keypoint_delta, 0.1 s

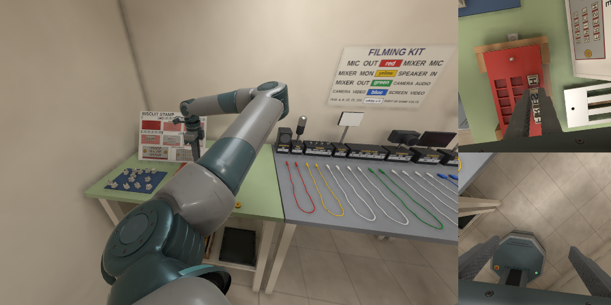R 445 270 56, 0 100 0, 50 0 -87, 128. L -162 427 644, 0 100 0, 15 0 99, 15. Base. Head 60 31. Camera 527, 0 51 86, 100 0 0

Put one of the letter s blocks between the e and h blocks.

R500500500500500500500500500 L500503500497499486502499515 B500500500
